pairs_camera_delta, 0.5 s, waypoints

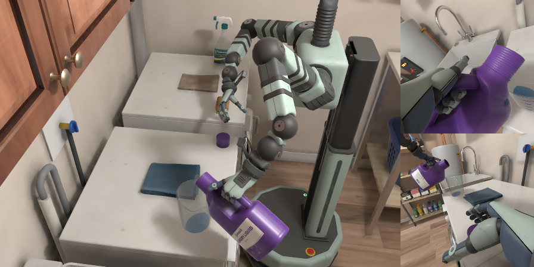R 145 -77 1579, 51 84 -19, -79 38 -48, 79, tips 13 -7 104, 18 84 105, 3 85 105, -11 85 102. L 77 190 1115, -20 66 73, 69 -43 58, 0, tips 57 -80 66, 18 -29 55, 5 -27 50, -10 -26 49. Camera 1068, 0 -77 -64

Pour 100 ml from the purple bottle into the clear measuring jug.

R: position x=+1 y=-1 z=+1 rotation rx=-0.1 ry=+0.0 rz=+0.0 grip=-1 thumb thumb_x=+0 thumb_y=+0 thumb_z=+0 index index_x=+0 index_y=+1 index_z=+1 middle middle_x=+0 middle_y=+0 middle_z=+0 ring ring_x=+0 ring_y=+0 ring_z=+0 | L: position x=+3 y=-6 z=-9 rotation rx=-4.2 ry=+2.1 rz=-1.8 thumb thumb_x=-4 thumb_y=-1 thumb_z=+1 index index_x=+0 index_y=-1 index_z=-4 middle middle_x=-1 middle_y=-5 middle_z=-5 ring ring_x=+0 ring_y=-4 ring_z=-9
